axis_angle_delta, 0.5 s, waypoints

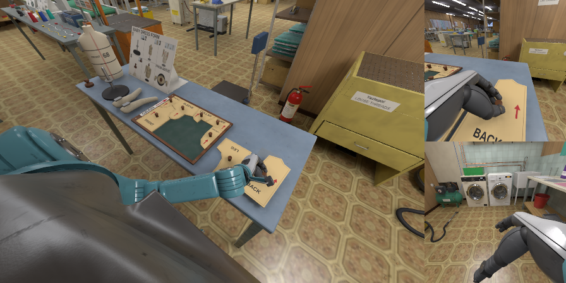R 294 -311 88, 64 -18 -75, -33 -94 -6, 96, tips 15 -12 123, 21 106 124, 4 106 125. L 454 63 55, 37 -54 -76, -83 -56 0, 11, tips 15 -32 125, 21 -58 126, 4 -58 126. Base. Head 38 50. Camera 126 47 565, 50 39 -77, 61 -79 0

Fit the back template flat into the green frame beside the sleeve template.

right position: 0.0 0.0 0.0
left position: 0.0 0.0 0.8; rotation: 0.63 -0.77 0.03 0.5; gripper: 0.0; thumb: 0.1 -0.5 -0.1; index: 0.0 0.3 -0.1; middle: 0.0 0.2 -0.1
base: 0.0 0.0 0.0
